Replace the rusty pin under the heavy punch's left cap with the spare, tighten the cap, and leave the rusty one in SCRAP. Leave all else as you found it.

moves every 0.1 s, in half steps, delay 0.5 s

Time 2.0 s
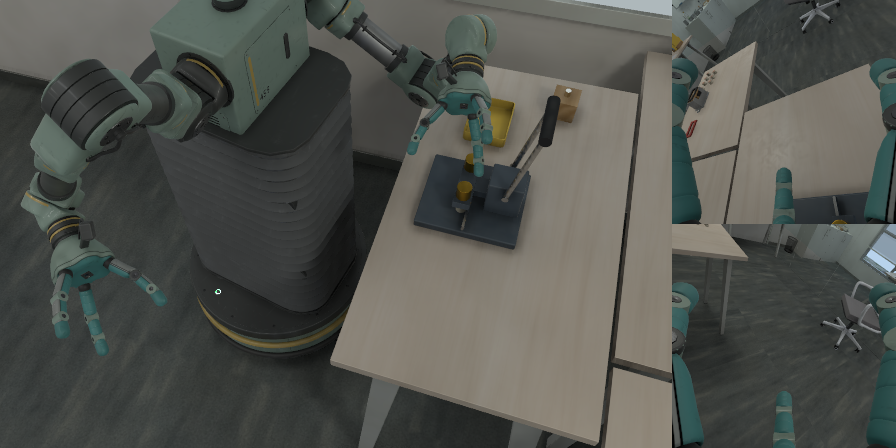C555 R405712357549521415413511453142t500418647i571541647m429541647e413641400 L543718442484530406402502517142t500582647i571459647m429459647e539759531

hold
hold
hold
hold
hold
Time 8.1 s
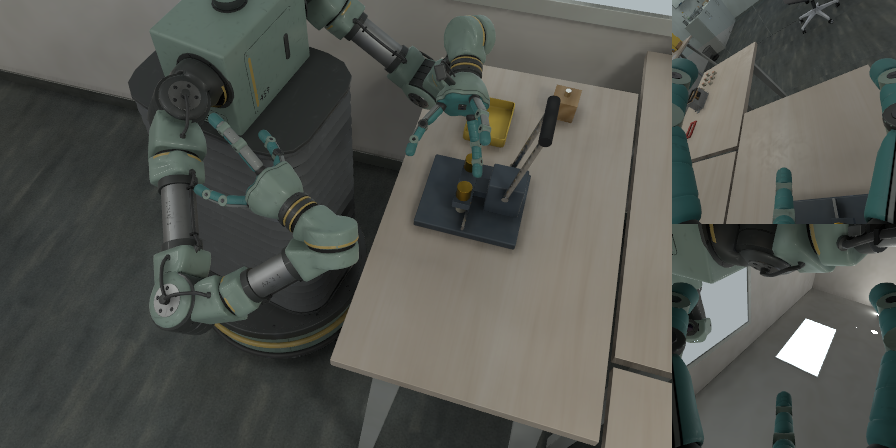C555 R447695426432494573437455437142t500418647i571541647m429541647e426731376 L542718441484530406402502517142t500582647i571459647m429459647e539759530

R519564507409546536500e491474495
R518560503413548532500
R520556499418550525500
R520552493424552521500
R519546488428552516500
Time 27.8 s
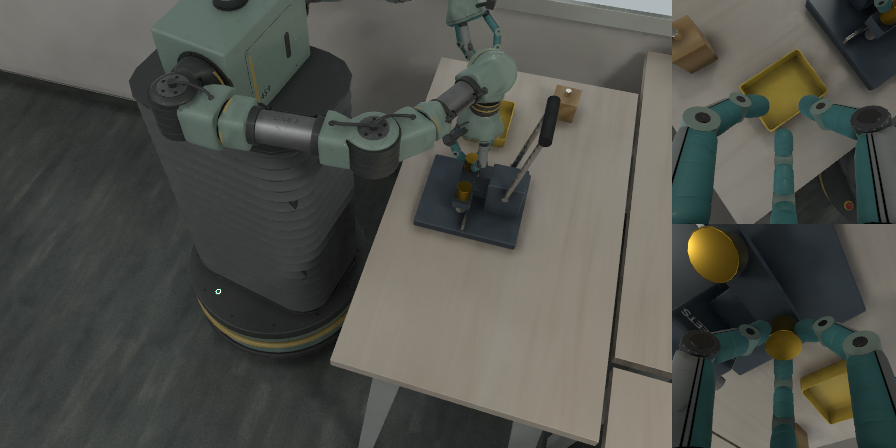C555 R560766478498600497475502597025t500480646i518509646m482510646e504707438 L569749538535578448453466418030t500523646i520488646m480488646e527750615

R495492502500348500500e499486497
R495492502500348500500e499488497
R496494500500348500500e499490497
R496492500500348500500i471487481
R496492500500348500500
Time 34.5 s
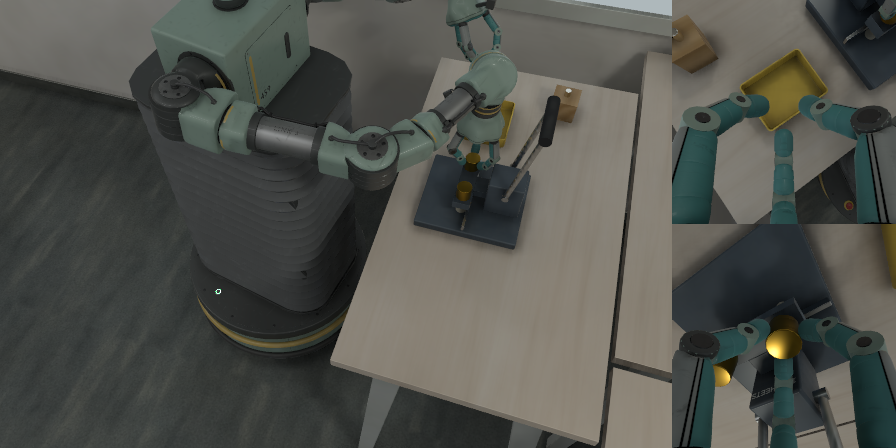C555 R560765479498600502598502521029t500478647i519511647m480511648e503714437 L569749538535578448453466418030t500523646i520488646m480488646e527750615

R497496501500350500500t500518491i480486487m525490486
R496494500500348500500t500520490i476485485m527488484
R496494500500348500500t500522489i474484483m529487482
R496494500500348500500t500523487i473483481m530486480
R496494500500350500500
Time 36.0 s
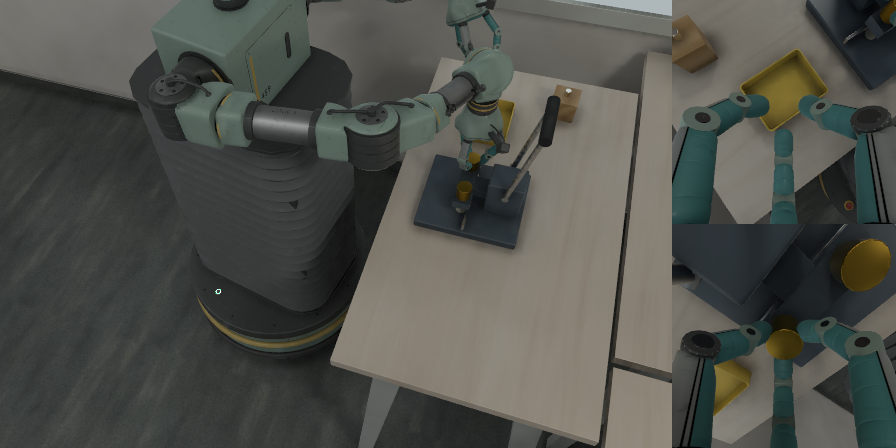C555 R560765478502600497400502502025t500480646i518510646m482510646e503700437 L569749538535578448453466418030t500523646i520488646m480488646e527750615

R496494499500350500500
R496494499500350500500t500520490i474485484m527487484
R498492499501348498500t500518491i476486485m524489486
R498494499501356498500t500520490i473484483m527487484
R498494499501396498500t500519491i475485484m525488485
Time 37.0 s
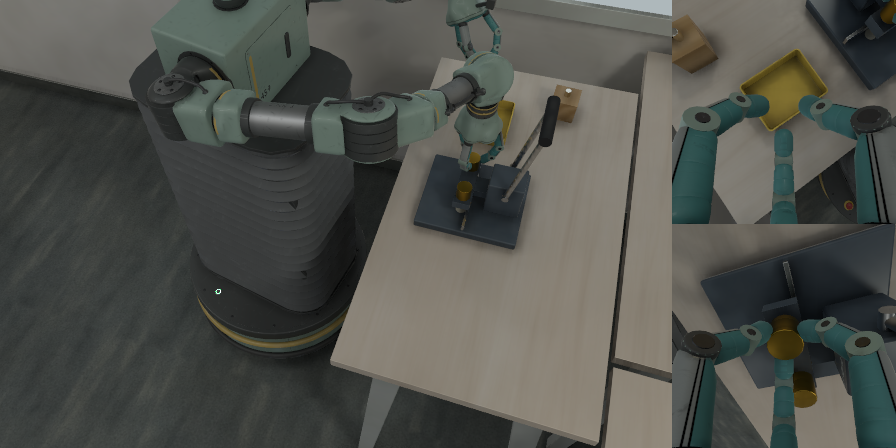C555 R559765478501600503553502415025t500481646i518511646m482510646e502694435 L569749538535578448453466418030t500523646i520488646m480488646e527750615

R498490499501506498500t500511495i484491492m516492492
R498488499501518498500t500499500i499500500m501500500
R497480501501558498500t500499500i501501500m499501500
R497476501500600500500t500498500i502501500m498501500
R496480500500632500500t500497499i503502499m498501499
R496490499500644500500t500495500i504502500m496502499e502512501
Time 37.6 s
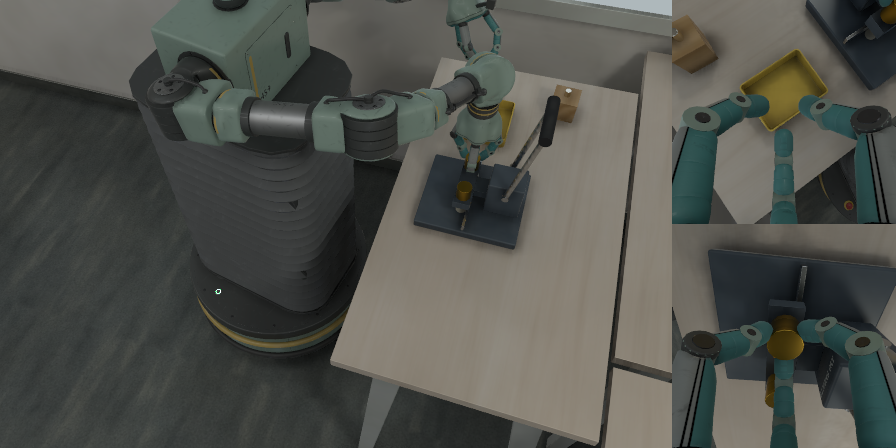C555 R559765478500600503572502431024t500481646i518511646m482510646e502694436 L569749538535578448453466418030t500523646i520488646m480488646e527750615

R496496499500646500500t500495500
R496500499500646500500
R496498499500646500500
R496498500501646498500
R497498501501648498500
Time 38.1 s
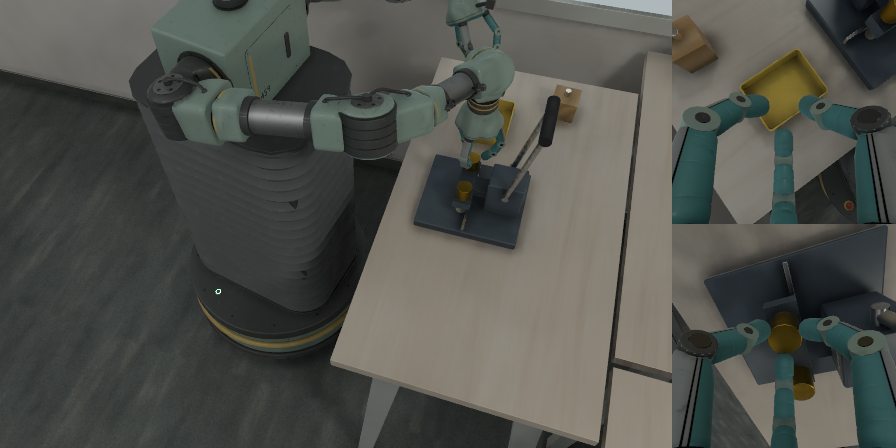C555 R560762479502600502535501406031t500478646i521512647m479512647e502692436 L569749538535578448453466418030t500523646i520488646m480488646e527750615

R497498501501648498500
R498498499500648500500
R496498499500646500500e508522514
R496498499500646500500
R497498501500646500500
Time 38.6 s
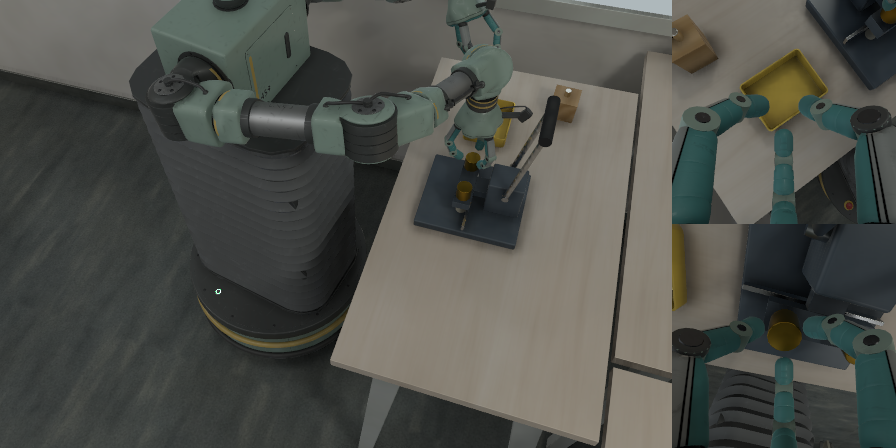C555 R560762478503600499437501423039t500473646i524513647m476514646e502695436 L569749538535578448453466418030t500523646i520488646m480488646e527750615

R498496499500648500500
R497496501500648500500
R496496499501646498500
R496496499501646498500e506528507
R496498499500646500500
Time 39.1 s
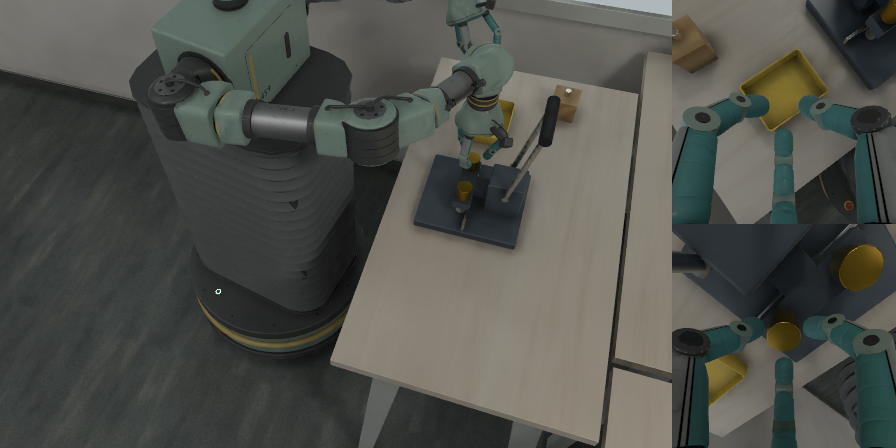C555 R560762478501600497401502517039t500473646i524513647m476514646e503698437 L569749538535578448453466418030t500523646i520488646m480488646e527750615

R498498499500648500500
R498498499500646500500
R498498499500646500500
R496498499500646500500
R496500499501644498500t500501500i499499500m502499500
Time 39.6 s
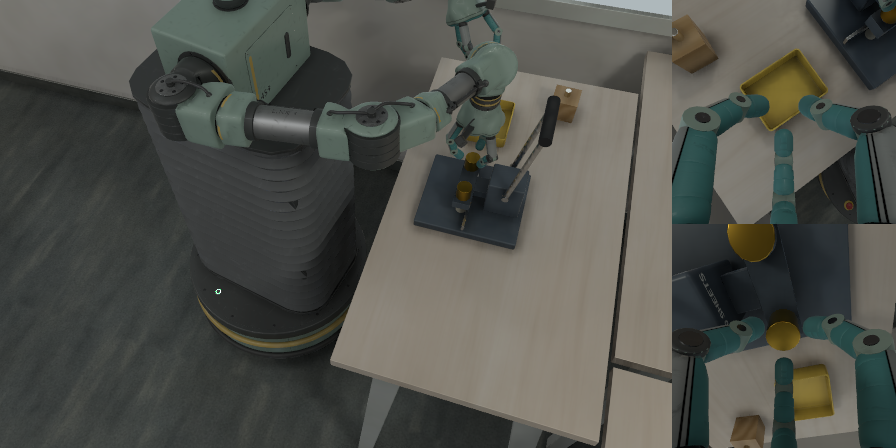C555 R560762479498600498466502594039t500473646i524513647m476514646e504702438 L569749538535578448453466418030t500523646i520488646m480488646e527750615

R496508499501630498500t500505499i492496498m507496498
R496516499501608498500t500501500i499500500m502499500
R496516499500570500500t500506498i491495496m508495497
Rt500499501i503502501m498501501
R496500500500512500500t500498501
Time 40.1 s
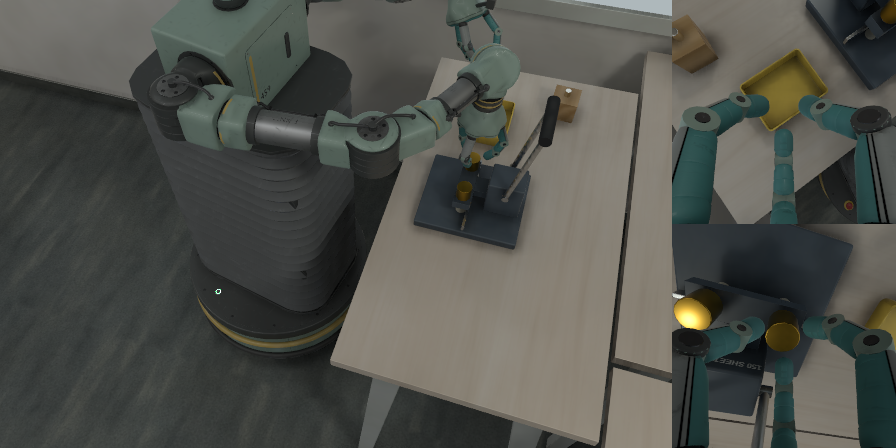C555 R560762479497600500564502577039t500473646i524513647m476514646e504707438 L569749538535578448453466418030t500523646i520488646m480488646e527750615

Ri504503502m496502502e502512507
Ri502501501m498501501
R498498499
hold
hold
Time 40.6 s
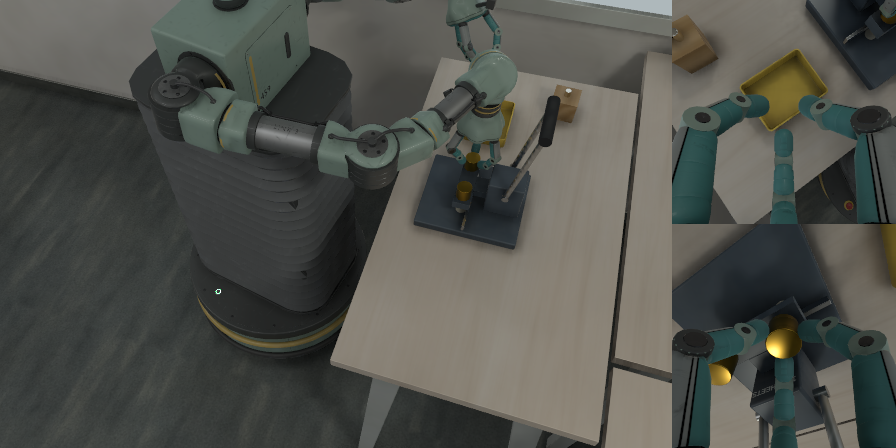C555 R560765478498600502598501517029t500477645i519511645m480512645e503713437 L569749538535578448453466418030t500523646i520488646m480488646e527750615

R496496499500496500500t500505500i495497500m505497500
R496496499500490500500
R496496499500478500500t500505500i495497499
R498498499500460500500t500500501i495497499m501499499
R497498501500424500500t500505498i493496497m508495497
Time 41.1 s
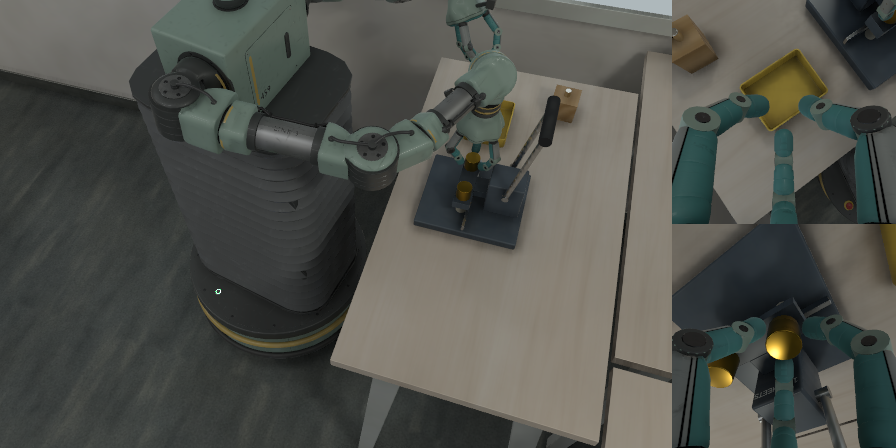C555 R560765479498600502599501516036t500474646i523513647m477513647e503715437 L569749538535578448453466418030t500523646i520488646m480488646e527750615

R497498501500388500500t500514494i483490491m518490491
R496496499500362500500t500518491i480487487m523488487
R496496499500352500500t500518491i480486487m524490486
R496494499500350500500t500519491i479486487m525489486
R497494501500350500500t500518491
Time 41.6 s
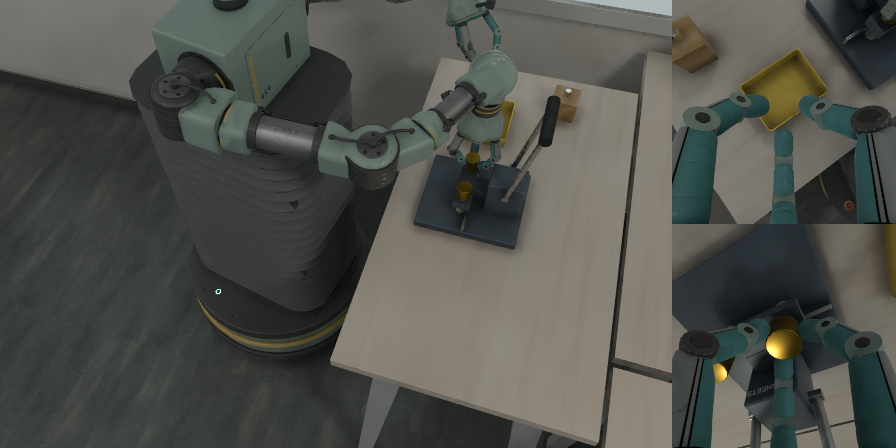C555 R560765478498600502596502526029t500478647i519511647m480511647e503714437 L569749538535578448453466418030t500523646i520488646m480488646e527750615

R497494501500348500500
R497494501500348500500
R496494500500348500500t500516492i481488489m521490489
R496494500500348500500
R496494500500348500500e501482503
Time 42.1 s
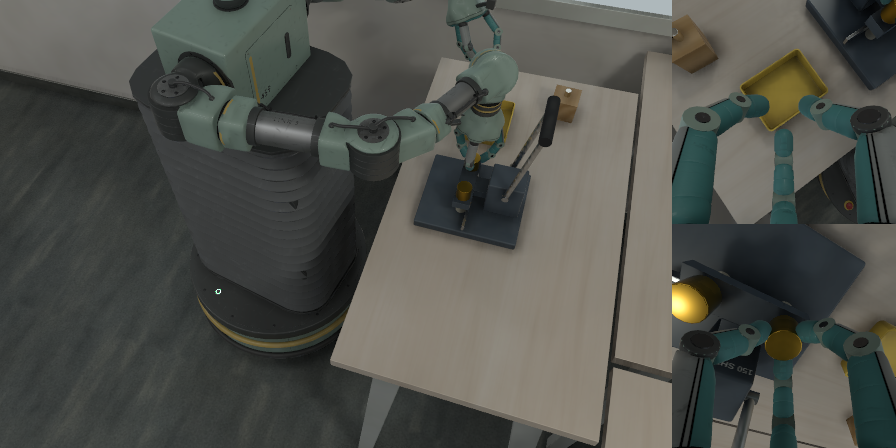C555 R560765478497600499539502592025t500479646i517510646m481510646e504708437 L569749538535578448453466418030t500523646i520488646m480488646e527750615

R496494500498350499500
R496494500498350499500t500519491i477487486m523489487
R496494500498350499500t500521489i475485483m526487484
R497494501500348500500t500519491i477487486m523488487
R496494500500348500500t500521489i475485484m525487485
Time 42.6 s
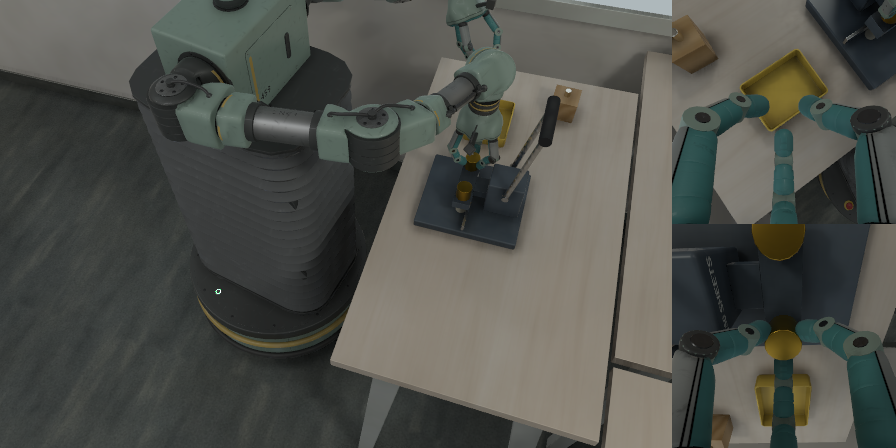C555 R560765478499600497437502577025t500479646i518509646m482510646e504702437 L569749538535578448453466418030t500523646i520488646m480488646e527750615

R496494500500348500500t500523488i472484481m527485482
R496494500500348500500e499492497
R496494500500350500500
R496494500500350500500t500522488
R496494500500350500500
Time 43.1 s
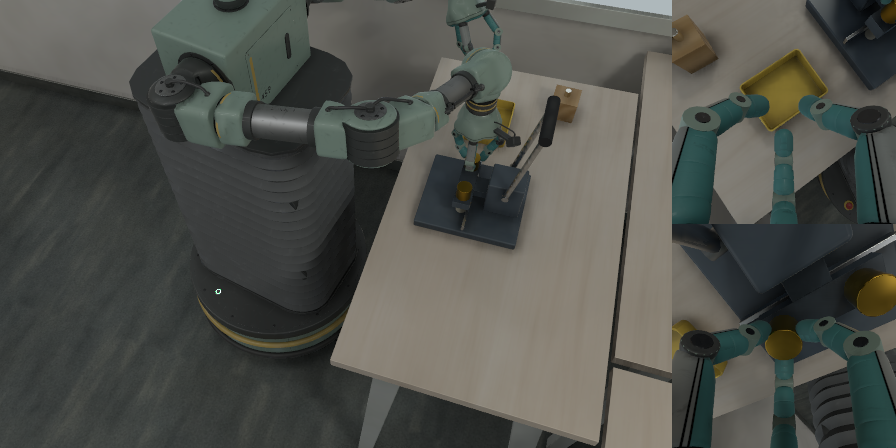C555 R560765478503600498405502470025t500479646i518510646m483510646e503698436 L569749538535578448453466418030t500523646i520488646m480488646e527750615

R496494500500348500500
R496494500500348500500
R497494501500356500500
R497494501500396500500
hold
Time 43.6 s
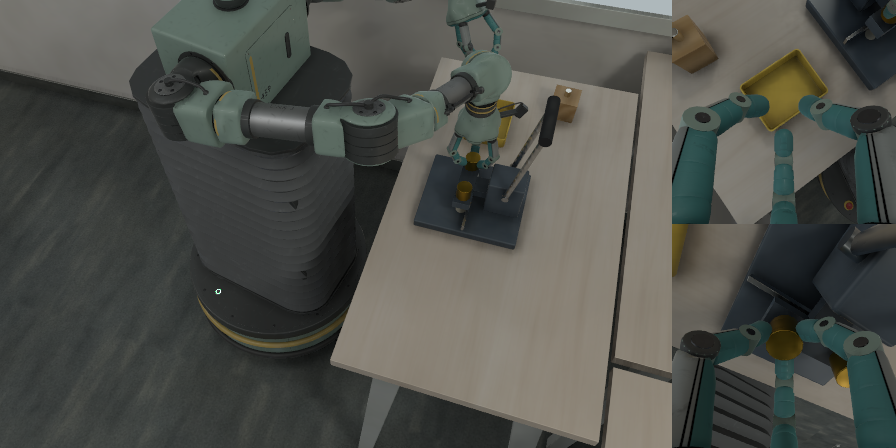C555 R560765478503600501481502402024t500480646i518510646m483511646e502695435 L569749538535578448453466418030t500523646i520488646m480488646e527750615

R496494500500480500500
hold
hold
hold
R496492500500508500500t500511495i485491492m515492493
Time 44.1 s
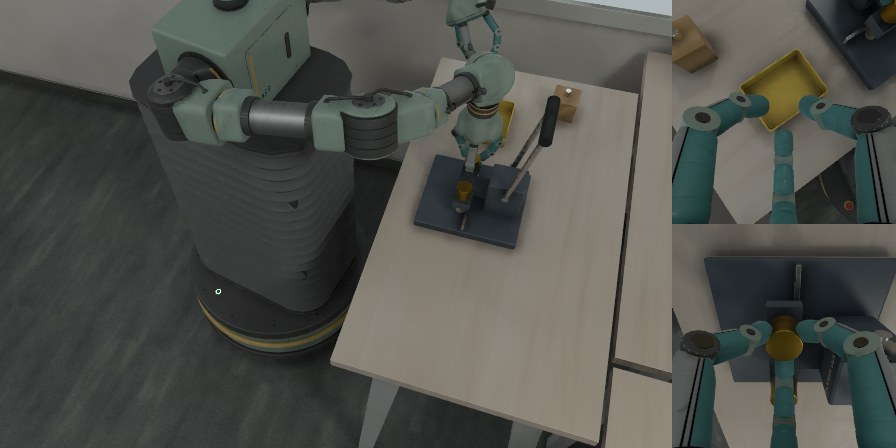C555 R560765478501600503566501425024t500480646i518510646m482511646e502693436 L569749538535578448453466418030t500523646i520488646m480488646e527750615

R496488500500520500500t500499500i499500500m501500500
R496482500500558500500t500498500i501501500m499500500e500504500
R496478499501600498500t500497500i502501500m498500500
R496480499501630498500t500497500i502501499m498500499
R496490499501644498500t500496500i504503499m497501499
R498496499500646500500t500496501m496502500
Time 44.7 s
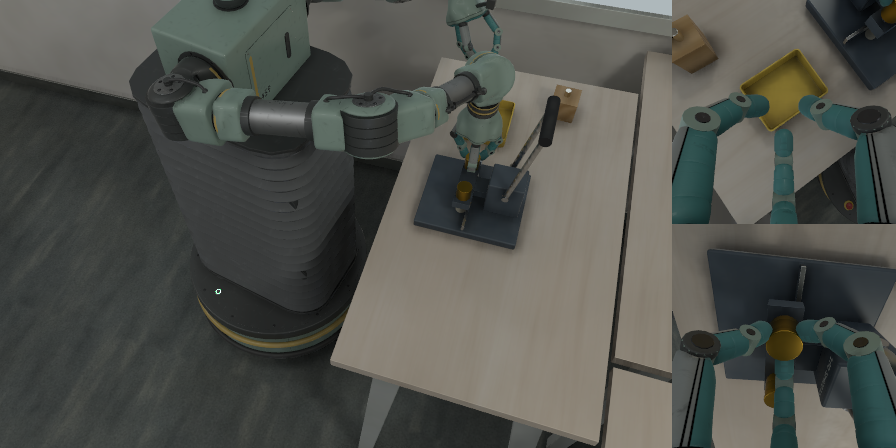C555 R560765478501600503573501431025t500480646i518510646m482511646e502693436 L569749538535578448453466418030t500523646i520488646m480488646e527750615

R498498499502648501500t500497500i503502500
R498498499500648500500
R496498499501648498500t500499500
R496498500501646498500e507518509
R496498500501646498500
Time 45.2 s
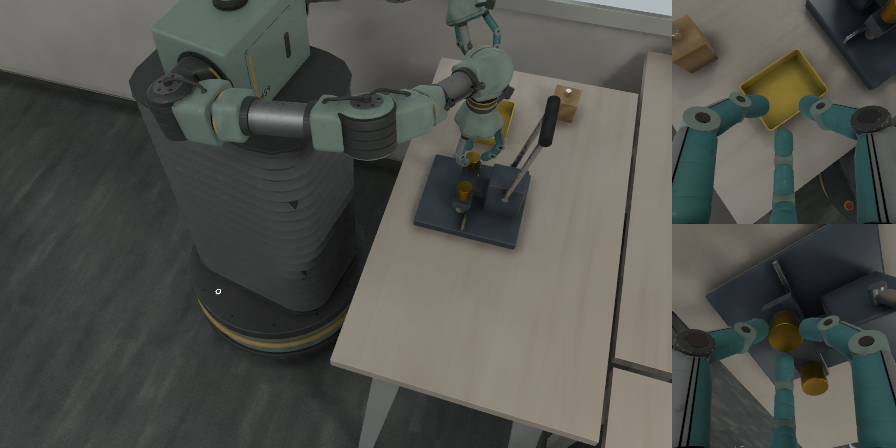C555 R559762479503600502525501403032t500476646i521512646m479512647e502693435 L569749538535578448453466418030t500523646i520488646m480488646e527750615

R498498499500646500500
R498496499500648500500
R498496499500648500500
R497496501501646498500e507524511
R496498500501646498500
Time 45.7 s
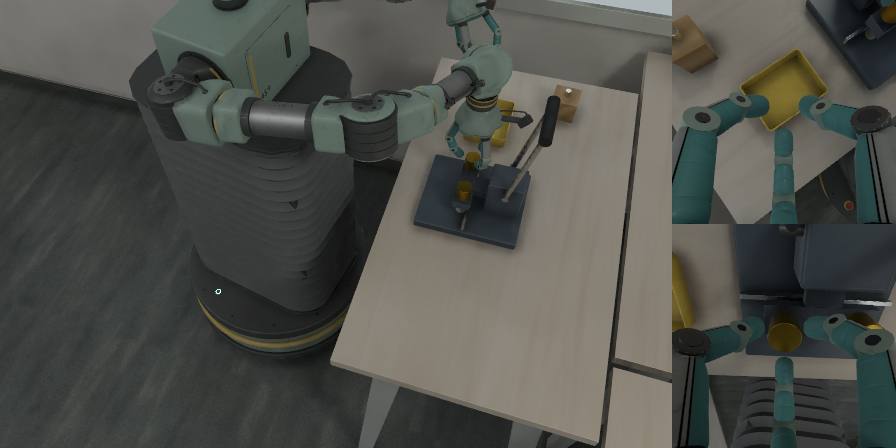C555 R560762479503600499422502438039t500472646i524514646m476514647e502694436 L569749538535578448453466418030t500523646i520488646m480488646e527750615

R496498499500646500500
R496498499500648500500
R498496499500648500500
R498498499500646500500
R496498499500646500500
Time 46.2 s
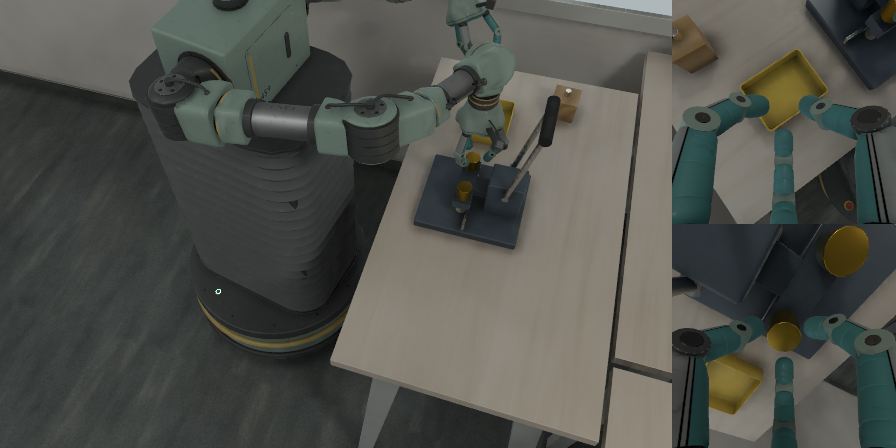C555 R560762479501600497407502537040t500472647i524514646m476514647e503697437 L569749538535578448453466418030t500523646i520488646m480488646e527750615

R496498499501646498500
R496496499501648498500e503532499
R496498499501648498500
R496500499500644500500t500502500i498499500m502499500
R496508499500628500500t500506498i494496498m507495497
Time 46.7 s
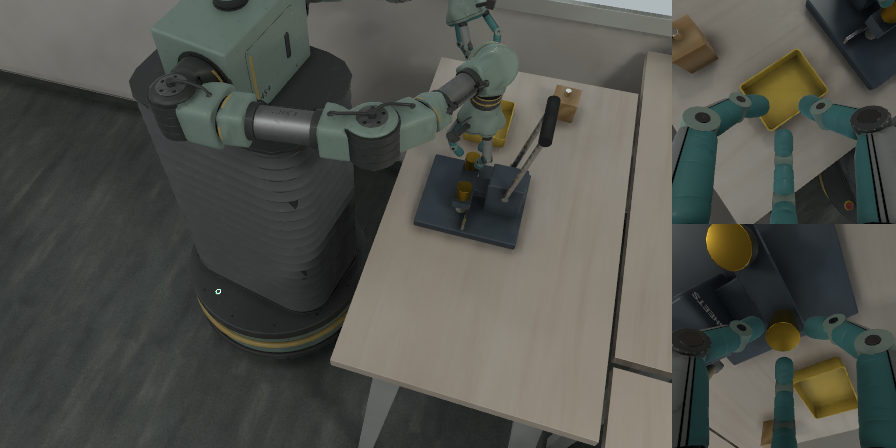C555 R560762479498600498486502599040t500472647i524514646m476514647e504702438 L569749538535578448453466418030t500523646i520488646m480488646e527750615

R498516499500606500500t500501500i499499500m501499500
R496516499500570500500t500506498i493496497m508495497
Rt500498501i502501501m498501501
hold
Ri503502502m496502501
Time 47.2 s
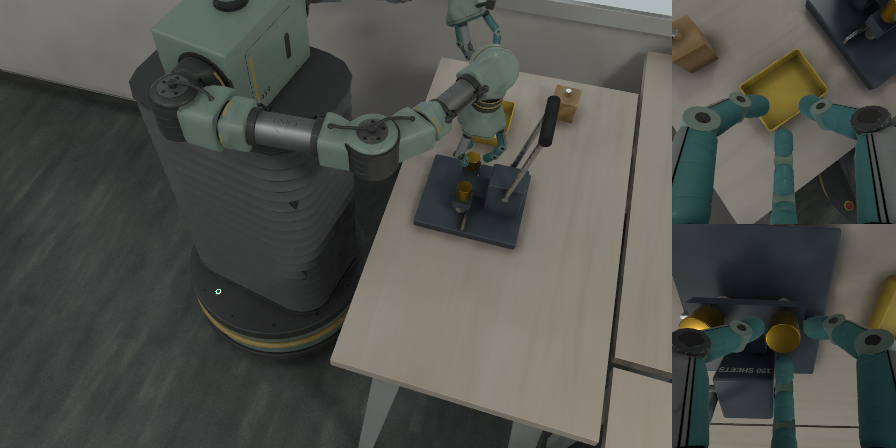C555 R560762479497600501572501569040t500472647i524514646m476514647e504708437 L569749538535578448453466418030t500523646i520488646m480488646e527750615

Rm498501501
hold
hold
R498498499
hold
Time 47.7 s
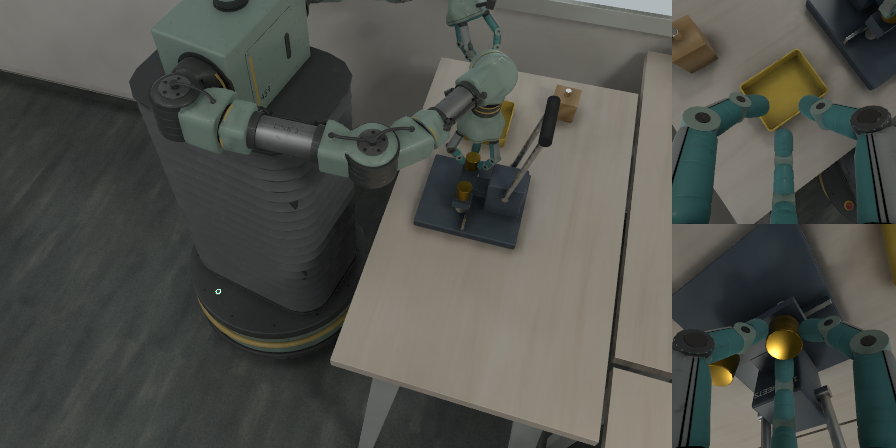C555 R560765478498600502599502516033t500475646i521512646m479512646e503712437 L569749538535578448453466418030t500523646i520488646m480488646e527750615

R497500501
hold
R497498501
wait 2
R496496499501496498500t500504500i496498500m504497500
R496498499501490498500t500505500i495497500m505497500
R496498499500478500500t500505500m505497500
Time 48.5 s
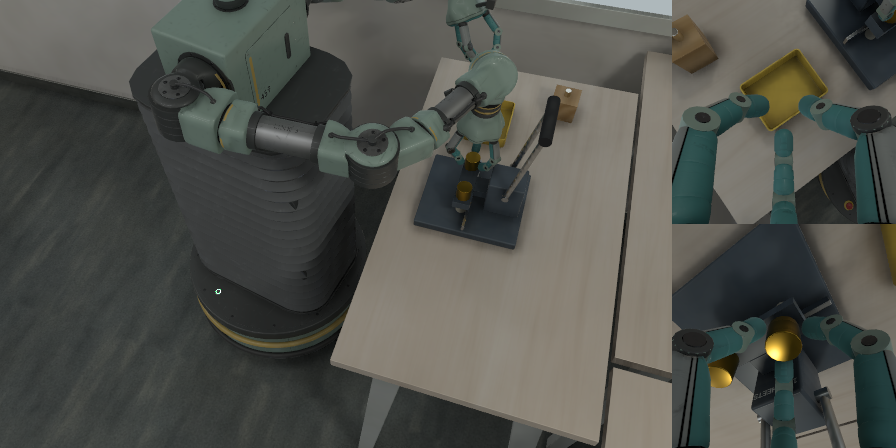C555 R560765479498600502599502517036t500474646i523513647m477513647e503713437 L569749538535578448453466418030t500523646i520488646m480488646e527750615

R498498499500460500500t500502500i495497500m501499500
R498496499500424500500i499499500m502499499
R497496501500388500500t500509496i489493494m513493494
R498496499500364500500t500518491i480488487m524488487
R498496499500352500500t500523488i473483481m530487481
R498494499500350500500t500521489i476485484m528487483e503476510
R497494501500348500500t500522489i474485483m528487483
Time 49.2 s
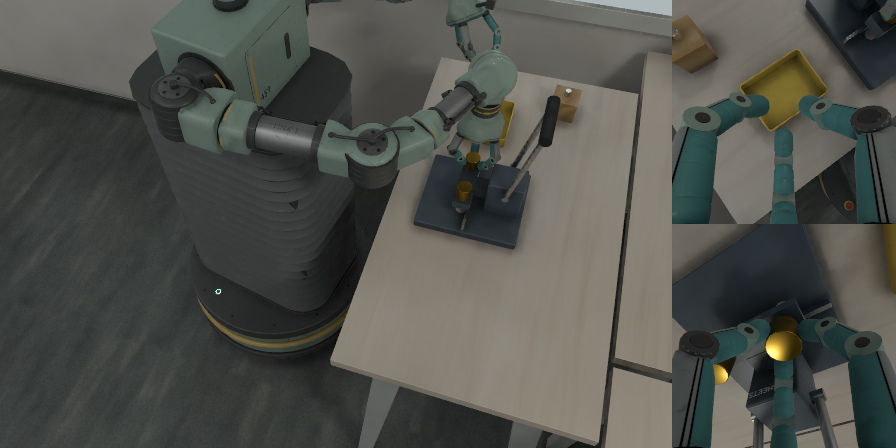C555 R560765479498600502596501527028t500478647i519511647m480511647e503712437 L569749538535578448453466418030t500523646i520488646m480488646e527750615

R497492501500348500500t500520490i476487485m525488485
R497492501500348500500t500522489i474485483m527486483
R497492501498350499500t500523487i472484481m528485481
R497492501498350499500t500523488
R497492501498348499500m528486482
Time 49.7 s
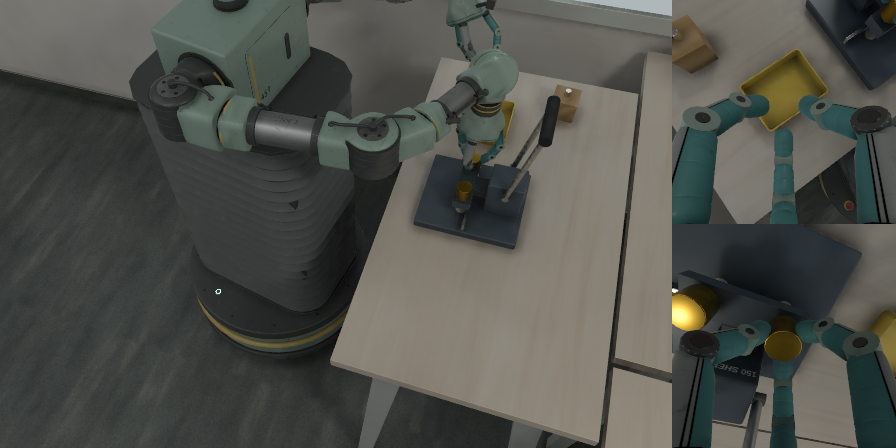C555 R560765479497600500538501592024t500479646i517509646m482509646e504706437 L569749538535578448453466418030t500523646i520488646m480488646e527750615

R497492501500348500500
R497490501500348500500
R497490501500348500500e499488497
R497490501500348500500
R497490501500348500500
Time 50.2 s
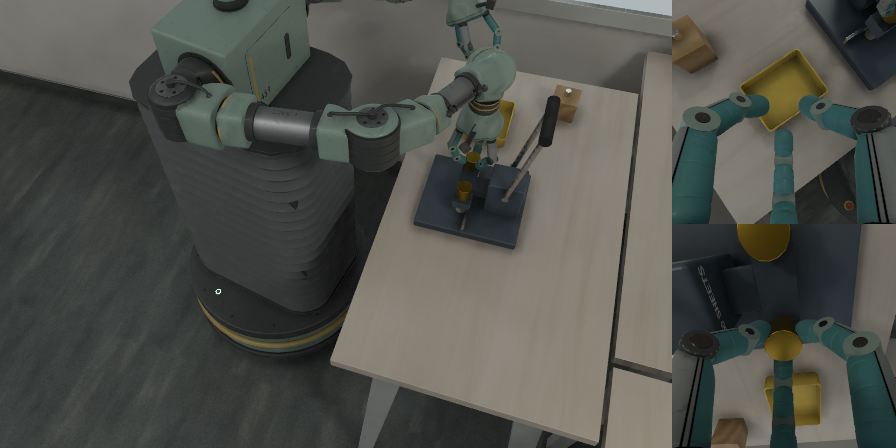C555 R560765478499600497446502584024t500479646i518509646m482509646e504701438 L569749538535578448453466418030t500523646i520488646m480488646e527750615

R497490501500350500500
R497490501501350498500
R497490501501350498500
R496490500500348500500
R497488501500348500500
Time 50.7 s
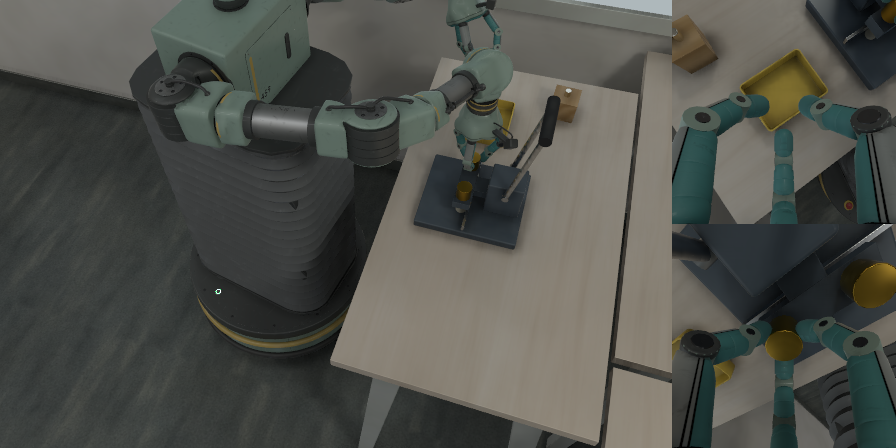C555 R560765478502600497402501480024t500480646i518510646m482510646e503698437 L569749538535578448453466418030t500523646i520488646m480488646e527750615

R497488501500348500500
R497488501500348500500
R497488501500356500500
R496496499500396500500m528484481
hold
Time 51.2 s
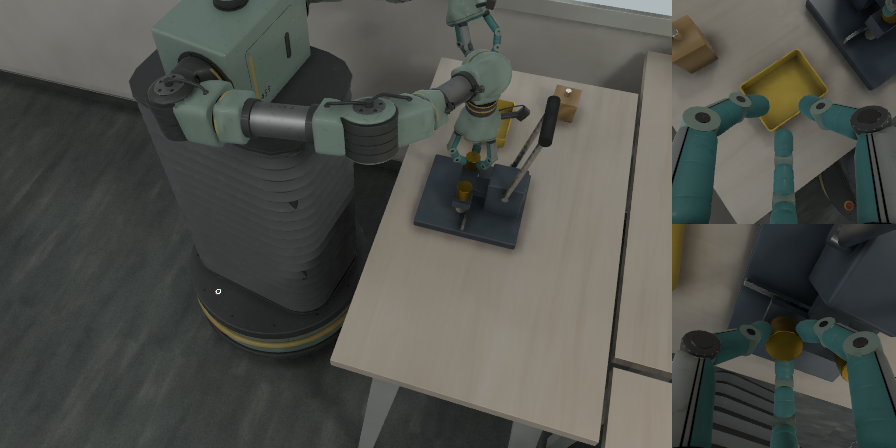C555 R560765478503600500460501408024t500480646i518510646m482511646e502695436 L569749538535578448453466418030t500523646i520488646m480488646e527750615

hold
Rt500516492i477488486m521487487
Rt500515493i479489488m520488489
R496498499500500500500
hold
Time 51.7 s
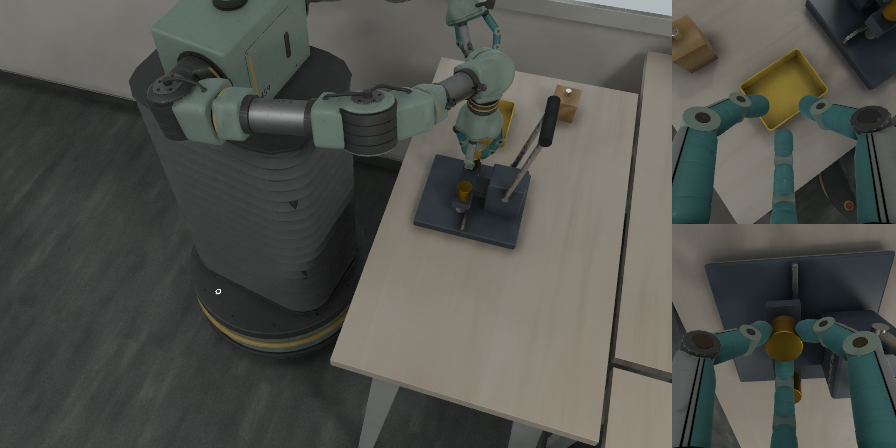C555 R560763479501600502566501425024t500480646i518509646m482511646e502692437 L569749538535578448453466418030t500523646i520488646m480488646e527750615

hold
R496482499 L497496490504504500500
R496466499 L494496481510510497500
R492446493500500494500 L492496465515516495500
R483438483499500485500e479466460 L490498453520522493500
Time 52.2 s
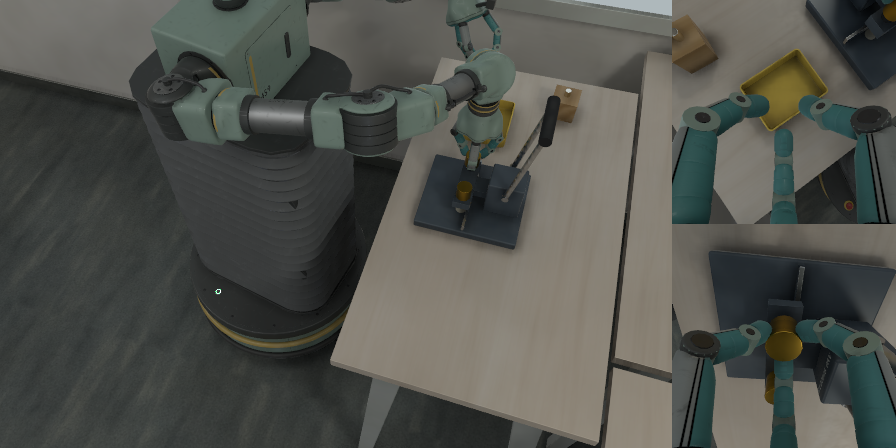C555 R560764479501600503572501431025t500480646i518510646m482510647e502692437 L569749538535578448453466418030t500523646i520488646m480488646e527750615

R468442460500500472500t500518491i476487485m523487486 L488498440524530492500
R450456439499500463500t500520490i474485483m526485484 L487498433529534492500
R437474418499500457500t500522488i472484480m528484481 L487496427531538492500
R427490410500500455500 L485498426531538492500e568448434
R424500405501502453500 L487498427528538493500e563448430
